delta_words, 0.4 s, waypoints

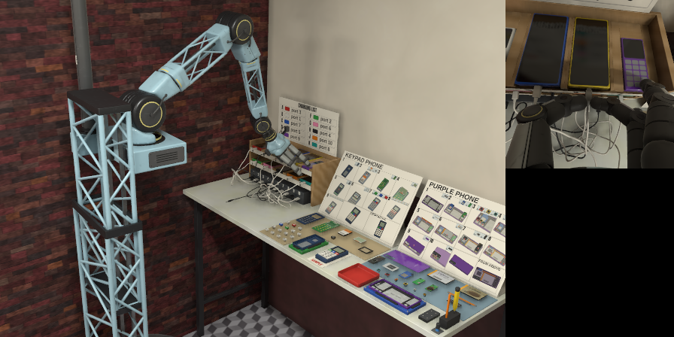R 181 886 2528, 50 79 34, 61 -4 -79, 4, tips 0 -17 159, 30 95 176, 0 11 161, -30 94 176. Camera 1063, 0 34 94, 100 -1 0

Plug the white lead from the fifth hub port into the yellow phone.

R right 7 away 5 tipaway 0 close 4t500516490i500500500m500475482r500500500
